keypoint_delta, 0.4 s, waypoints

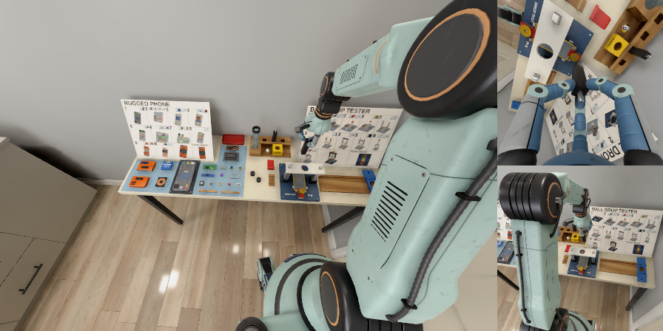R 250 519 465, 0 100 10, 5 -10 99, 20, tips 0 -17 146, 17 9 146, -15 9 147. Base. Camera 744, 0 84 55, 100 0 0

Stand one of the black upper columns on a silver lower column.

R555477429502499513500502483t500506497i492496496m508496496 B500500500
